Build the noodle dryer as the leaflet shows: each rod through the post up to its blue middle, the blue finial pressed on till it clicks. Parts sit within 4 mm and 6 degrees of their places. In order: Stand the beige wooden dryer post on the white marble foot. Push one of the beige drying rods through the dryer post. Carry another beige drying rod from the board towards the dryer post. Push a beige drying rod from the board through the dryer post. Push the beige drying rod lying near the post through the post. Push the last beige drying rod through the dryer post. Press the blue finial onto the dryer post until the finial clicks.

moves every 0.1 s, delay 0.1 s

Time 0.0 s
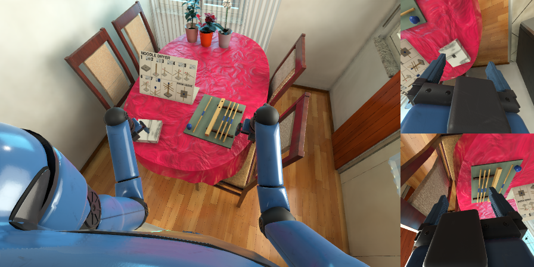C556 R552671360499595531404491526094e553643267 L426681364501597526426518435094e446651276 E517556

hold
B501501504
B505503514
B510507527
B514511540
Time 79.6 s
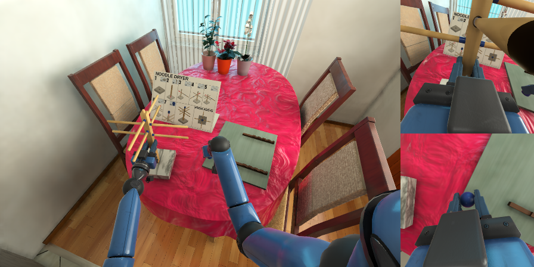C545 R510674394488585552598502521032e537648291 L445654391512498599599500488023e442653252 E486545

R490437509501495503500
R484437510501496503500
R479439510500496503500
R471443509500496502500
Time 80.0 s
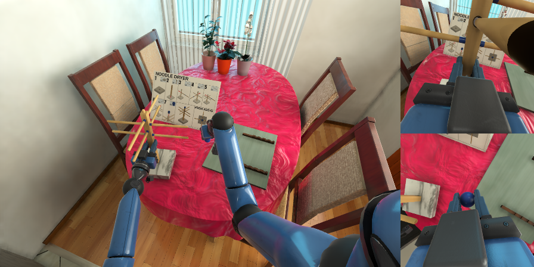C545 R504646398480583552596506527032e533639304 L445654391512498599599500488023e442653252 E486545

R464447506501496501500
R458451502501496500500
R453456498501496499500
R449459494501496499500 L500499499
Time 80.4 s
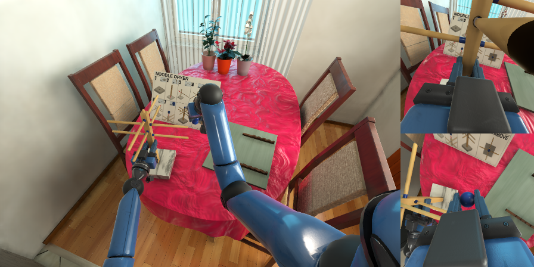C545 R488624400476583551594506533032e521626315 L445654391512498599599500488023e442653252 E486545

R447462491501496499500
R447463489502496500500
R448464488502496500500
R449469486500496499500
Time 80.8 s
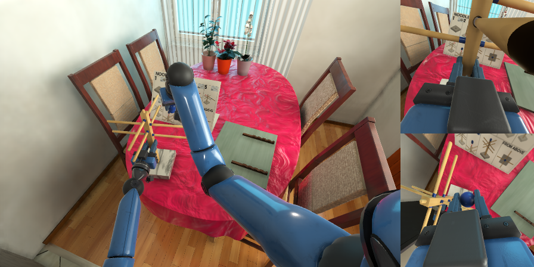C545 R464607396474582551592504539032e506614318 L445654390512498599599500488023e442653252 E486545

R452477485499496498500
R463492488498496497500
R476505491498497496500
R489506495
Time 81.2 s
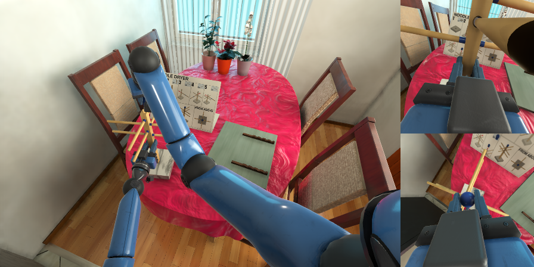C545 R445600391475584548590501544032e496605316 L445654391512498599599500488023e442653252 E486545

hold
hold
R501499500499500500500
hold
